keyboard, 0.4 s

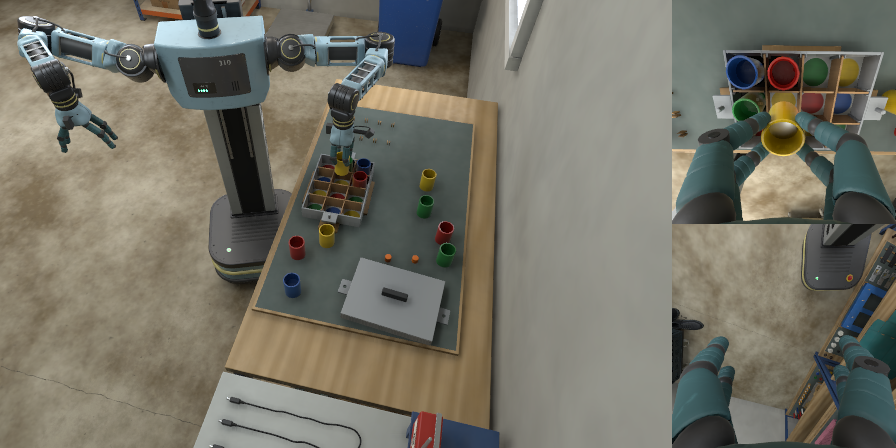R -706 903 980, 0 100 0, 99 0 13, 112, tips 19 -66 131, 19 66 131, -19 66 131, -19 -66 131. L 26 988 1009, 0 100 0, -22 0 -97, 24, tips 19 19 130, 19 -21 131, -19 -22 131, -19 20 131. Base. Camera 1135, 1 80 61, 100 -1 0

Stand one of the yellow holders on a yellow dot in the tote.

L> f22 w1 x15
